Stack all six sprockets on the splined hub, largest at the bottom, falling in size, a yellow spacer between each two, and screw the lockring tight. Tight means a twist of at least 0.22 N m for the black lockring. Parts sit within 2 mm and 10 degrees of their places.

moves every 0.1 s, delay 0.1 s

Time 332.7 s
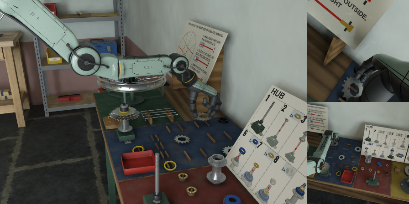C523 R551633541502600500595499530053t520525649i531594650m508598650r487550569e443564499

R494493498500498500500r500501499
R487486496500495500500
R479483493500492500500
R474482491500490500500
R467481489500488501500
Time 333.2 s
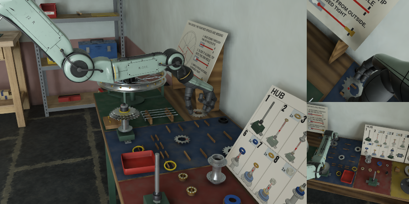C523 R545627539502600500592498538053t520525649i531594650m508598650r487551568e437568497

R462480487500485501500
R460480486500484501500
R458480486499483501500
R457480486499483501500
R457481486500483501500
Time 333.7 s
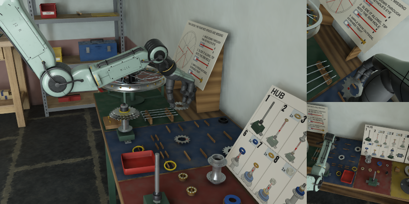C523 R523616532503600500578498563053t520525649i531594650m508598650r487551567e422578489

R457482486500483502500
R456483485499483502500
R456484485499482501500
R456484485499482501500
R456485485499482501500
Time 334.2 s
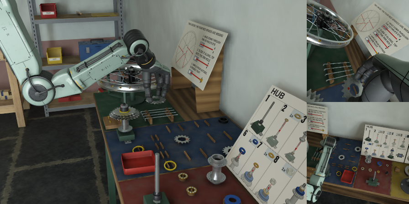C523 R499606524504600500554498584053t520525649i531594650m508598650r487551567e408583483

R456487485499482502500
R457491486500483502500
R461495487500485501500
R469502489499488501500
R478510493499491502500
